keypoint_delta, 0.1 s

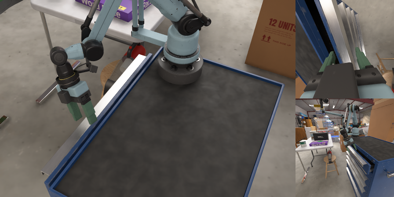R -193 806 666, 28 90 -33, -74 42 52, 66. Camera 894, 1 73 68, 100 -1 0

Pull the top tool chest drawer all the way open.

R522490496485525528474500527
